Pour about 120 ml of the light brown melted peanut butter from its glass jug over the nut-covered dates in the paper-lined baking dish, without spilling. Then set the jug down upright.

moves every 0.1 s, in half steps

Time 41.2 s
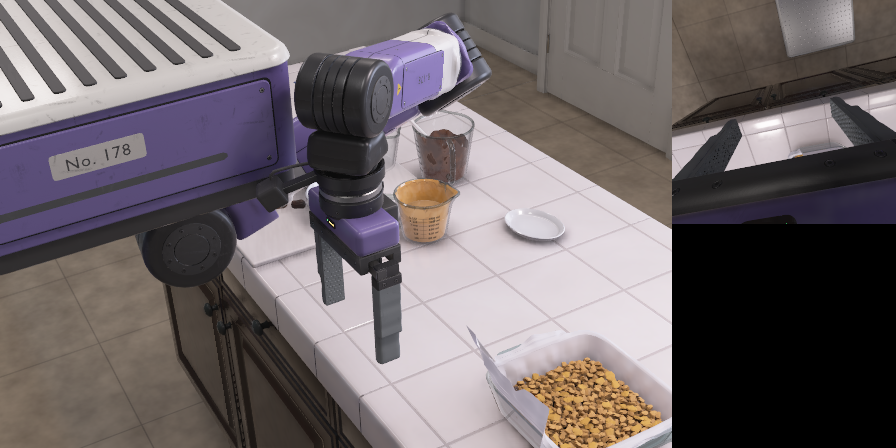C531 R497661459500600500453500588110e525617535

R498498500
R502498500500498500500
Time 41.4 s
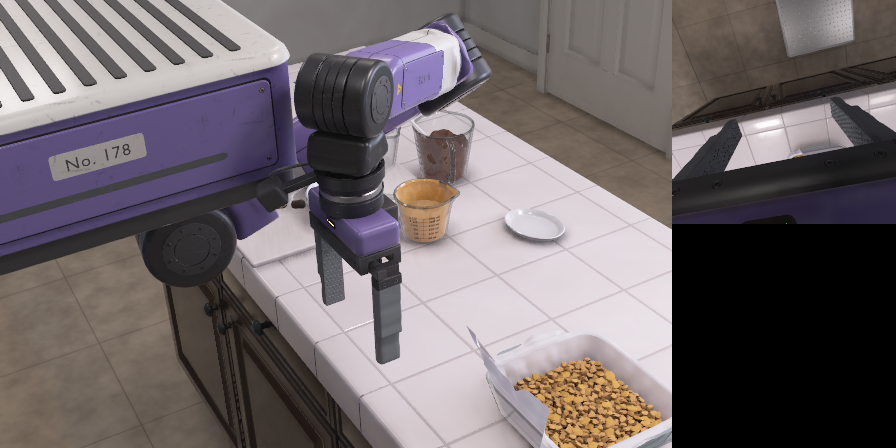C531 R497661459500600500453500588110e525617535

R510498503498494502500
R524498508496488504500
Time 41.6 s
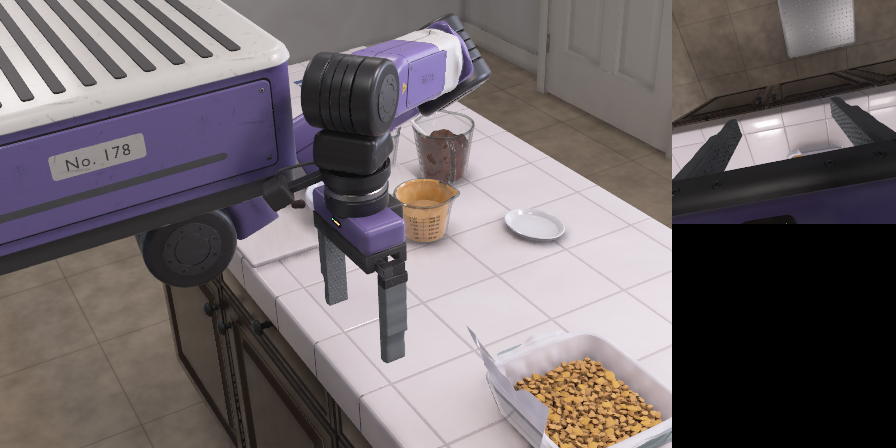C531 R499661459499600499450500587110e525618536

R537498510492482503495
R553498516490476503500
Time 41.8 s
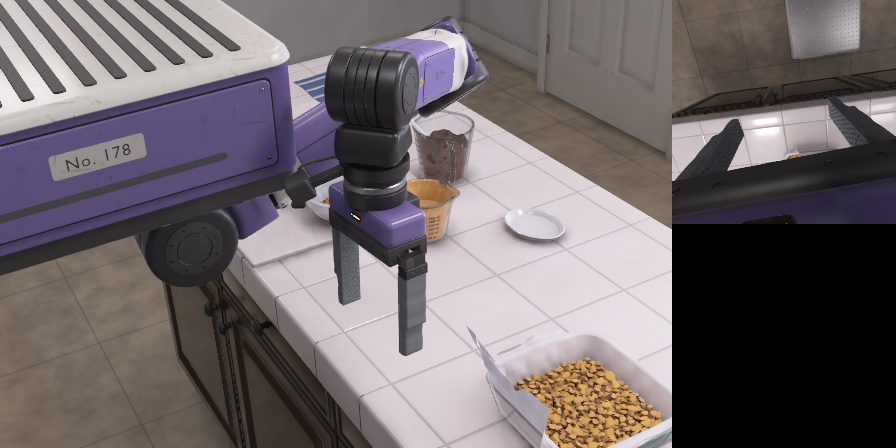C531 R504661461498600495443503582105e525620540

R565498524488470505500
R572500533488468505500
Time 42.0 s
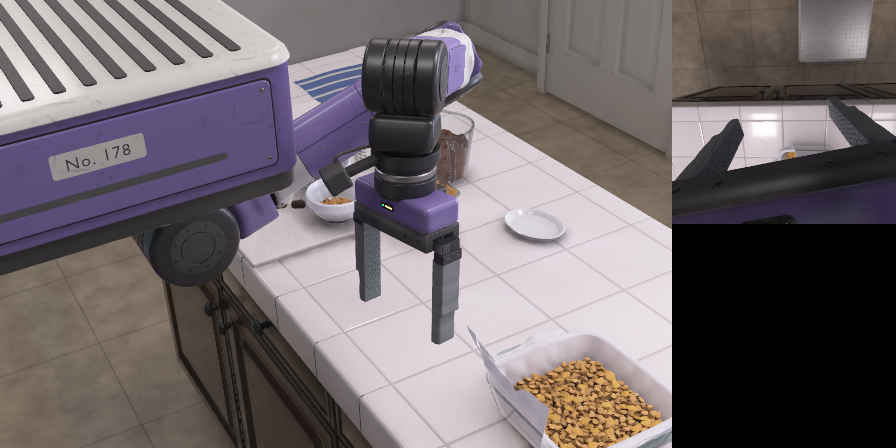C531 R512661464496599490434505575105e524624547

R576500539488466505495
R575498545488466503500e475528571
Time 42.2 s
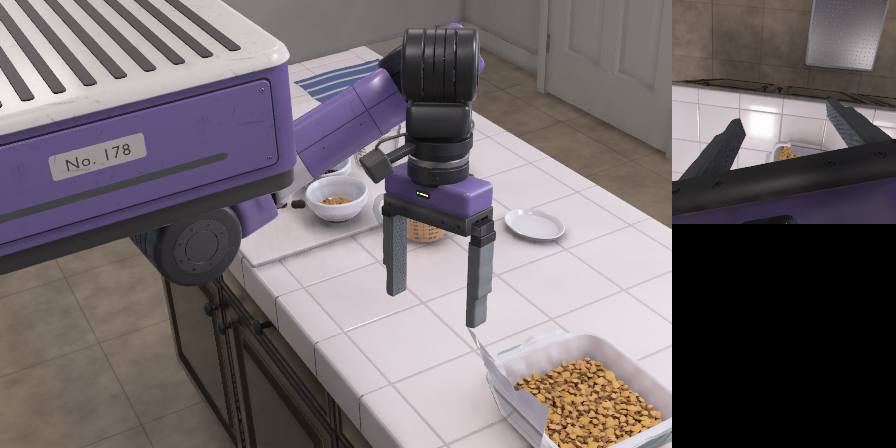C531 R520661468496599485424507565100e522628554

R573498551488466503500e457504577
R572500557488466503500e453504575
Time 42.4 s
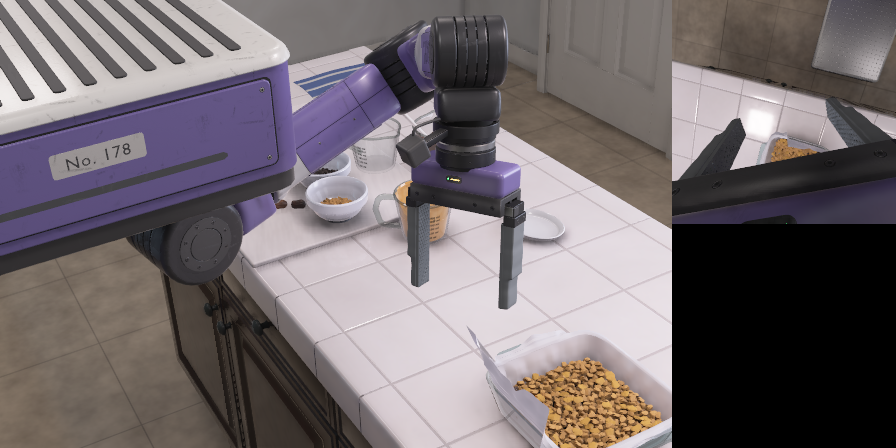C531 R528661475496598480416508554100e518629563

R572500563488466501496
R570502569488464501500
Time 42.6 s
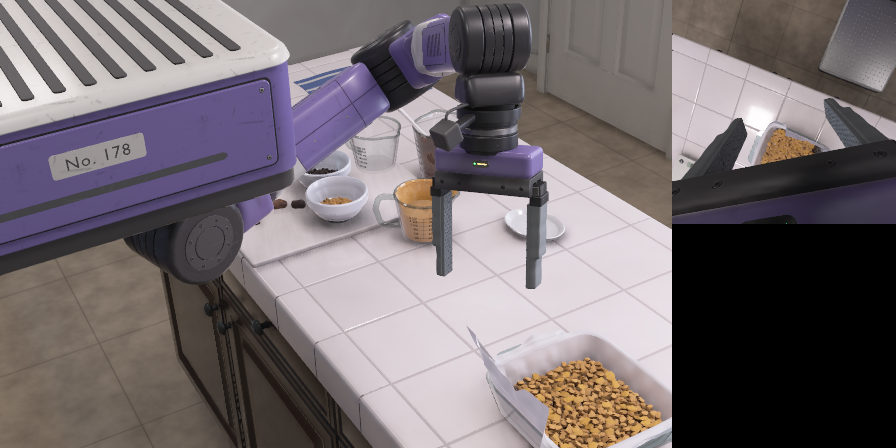C531 R536662482499597474410510542096e513631570

R565502574488464501497
R561502582488466501500
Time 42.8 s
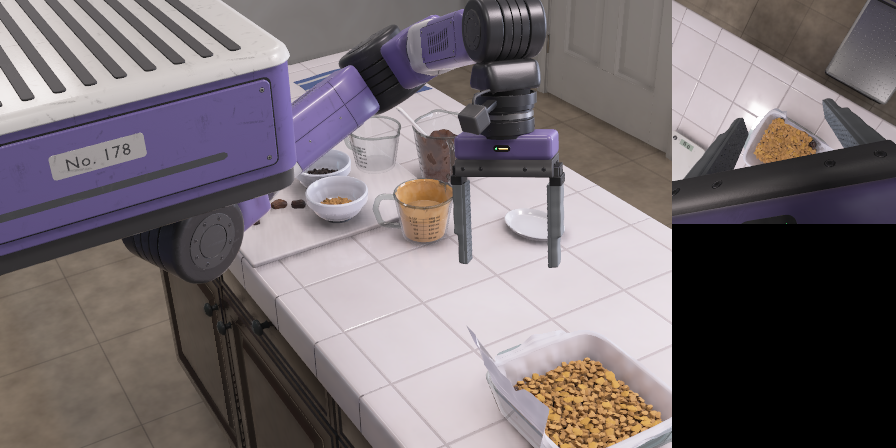C531 R543662491502595470405511529093e509635577

R558504586490466499500
R554504590490466499500
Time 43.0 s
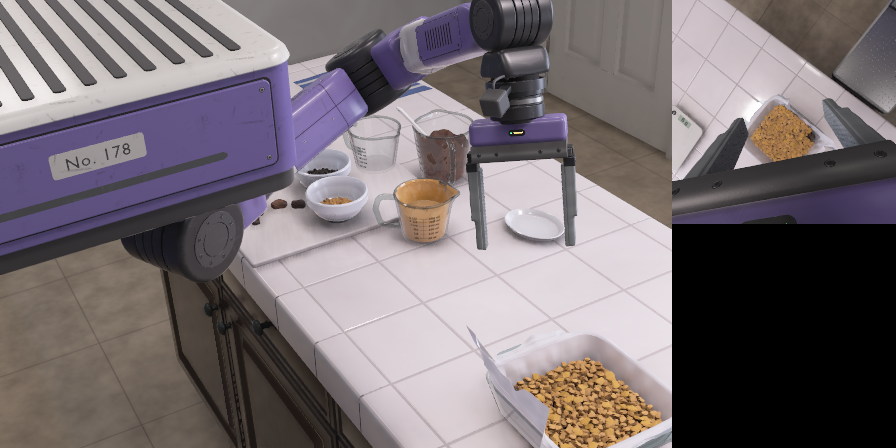C531 R550663501506594466402512516093e503639583

R548506593490466499496
R542506597492466499500
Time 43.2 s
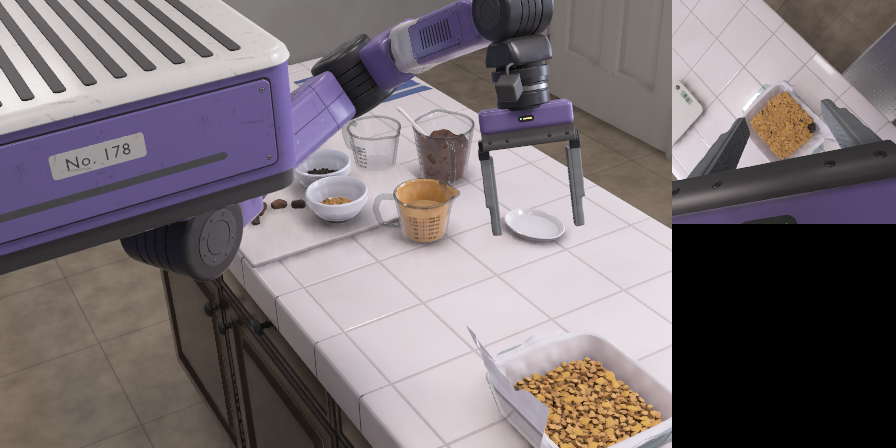C531 R555664511510592463401512503089e498642588

R536506599492466499497
R529508600492468499500
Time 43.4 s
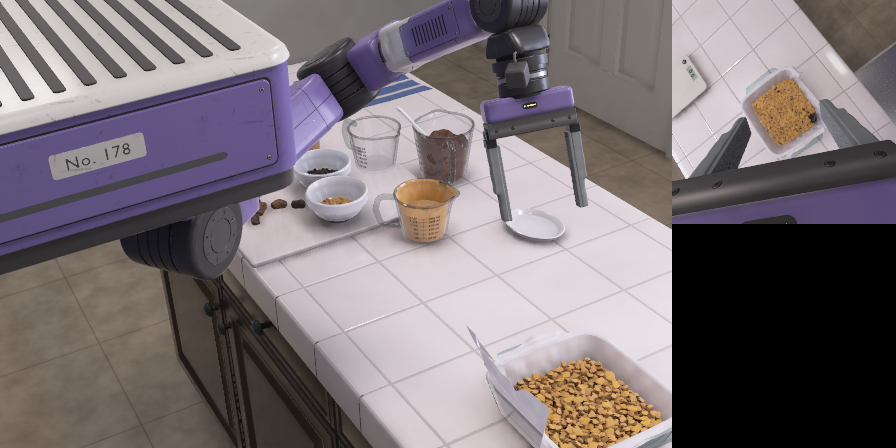C531 R558665523515591462401512490086e492645593

R525510604492468497500
R517510603494468498500e448536533
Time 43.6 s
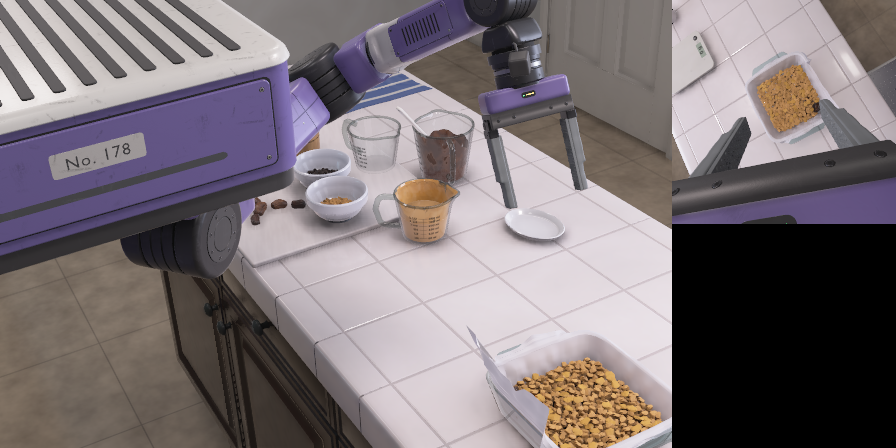C531 R561666535521590461403512477086e486648597

R513512603494468498495e462554524
R507514605494470500500e469562518
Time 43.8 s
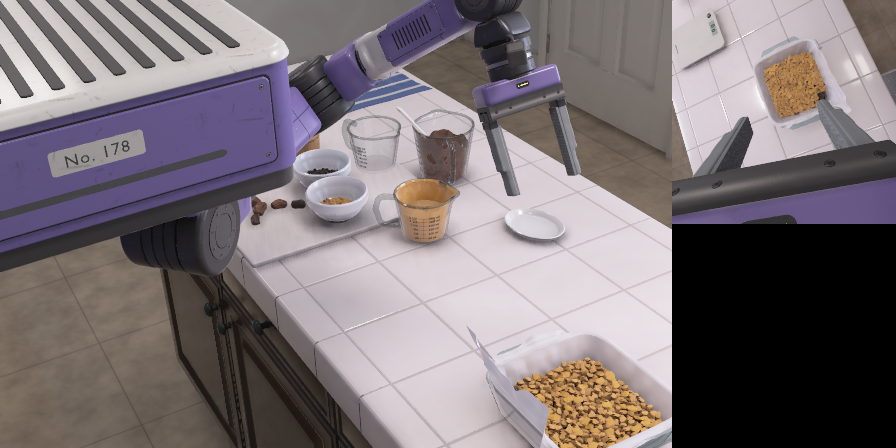C531 R562668546526589461407512466081e481654600

R501516604494470500500e465558516
R495516604494470498500e457542517
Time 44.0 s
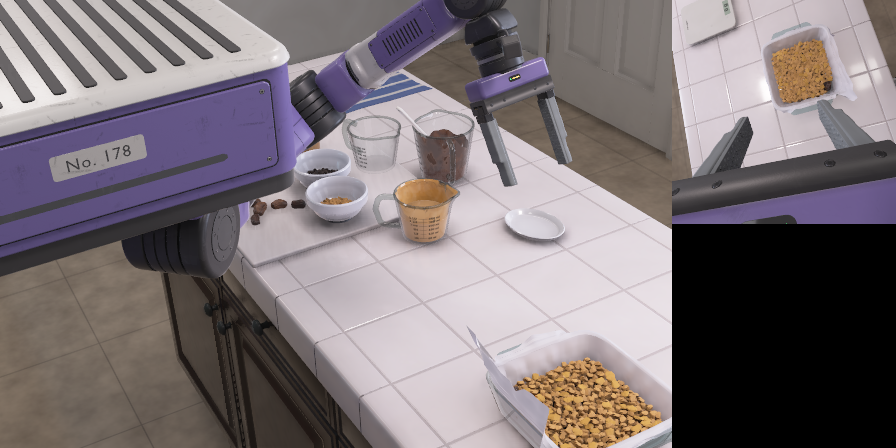C531 R562670558530587462411511455081e477661601

R491516604496470498495e447530519
R485518603496470500500e447524517
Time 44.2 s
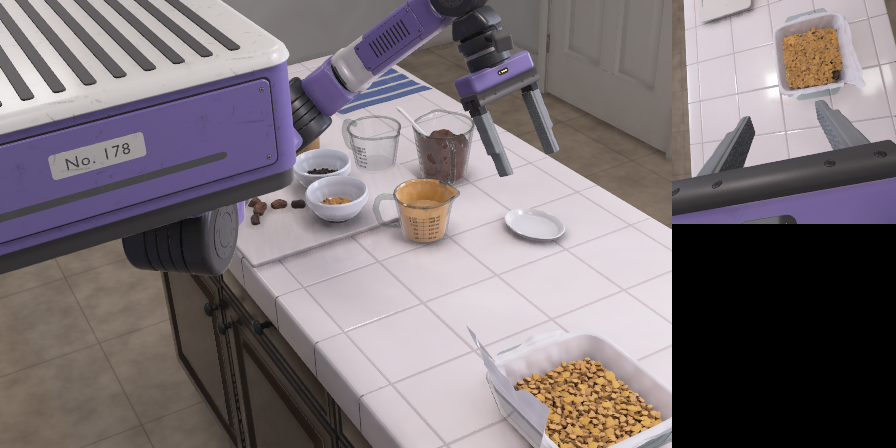C531 R560672570535587464417510445076e471664603

R481522601494472500500
R475522601496472498500e437514516
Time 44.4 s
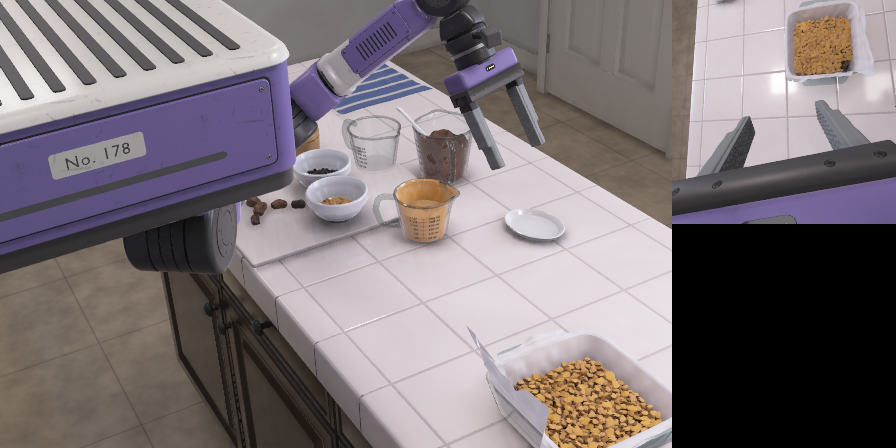C531 R558675581539585466424509436076e465667605

R471524598496472498496e423502517
R466526596496472500500
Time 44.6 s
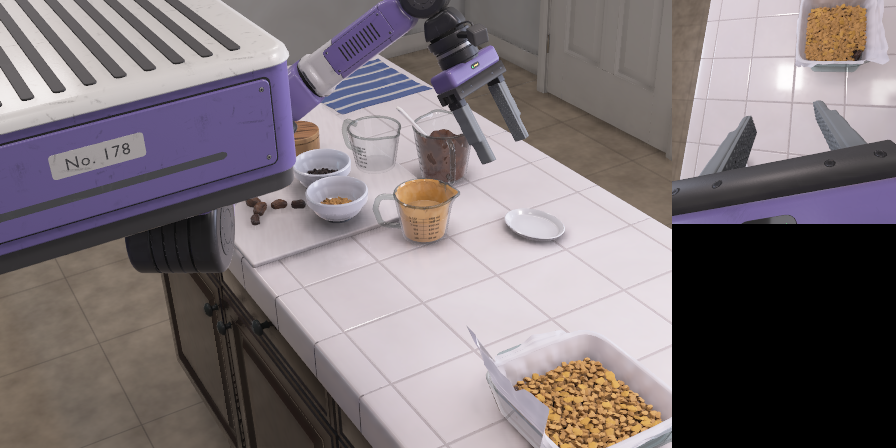C531 R554678592543585469431508428072e457668606

R460528596496472500497
R456530591496474500500
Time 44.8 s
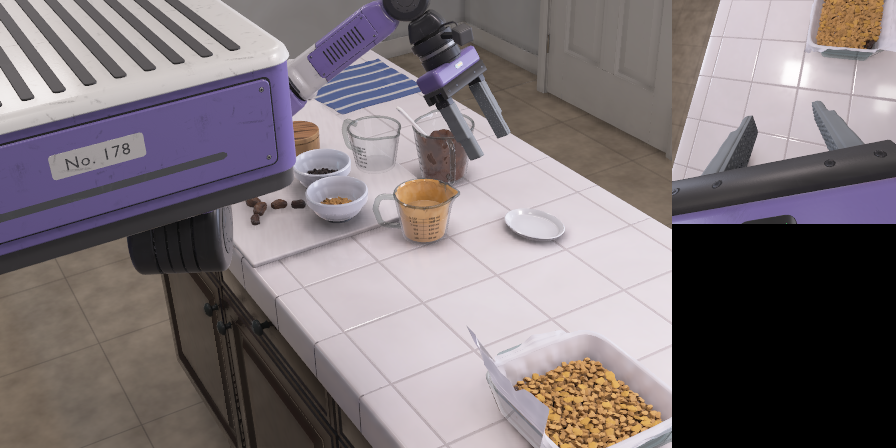C531 R550681603546584472439507421069e450670607

R452530589496474500500
R448532587498474500500
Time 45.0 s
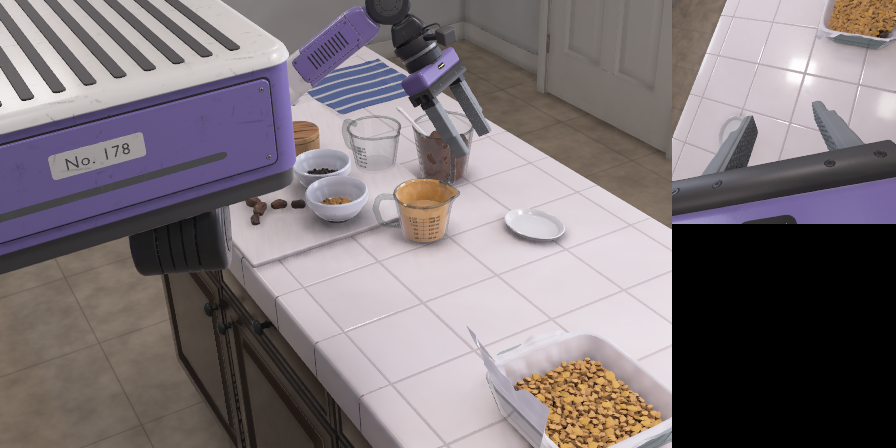C531 R544685613549584475447506415069e444672607

R444534583498474498496
R443536580496474498500
